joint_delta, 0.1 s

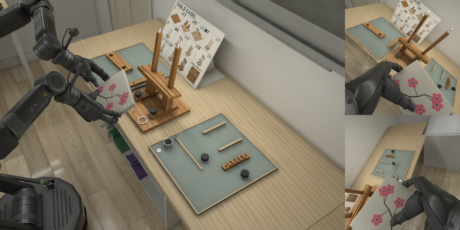R joints 122 61 -109 119 73 -67 153, 508 -219 1141, 50 64 -59, 41 -77 -49, 96, tips 15 -10 124, 23 103 125, 6 104 125, -10 40 66, -21 39 59. L joints 110 8 -94 98 -112 85 2, 507 -90 1144, 52 -61 -60, -39 -79 47, 96, tips 15 11 124, 24 -103 125, 7 -105 126, -10 -40 66, -22 -39 60. Torso joints 328. Base. Camera 491 -1062 1887, 21 68 -70, 96 -29 0

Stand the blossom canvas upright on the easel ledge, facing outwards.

R458470505495396572547488t500500500i501497500m500493502r500500500l500500499 L500525466534417485537488t500501500i499513503m500505501r500500501l501500500 B500500500
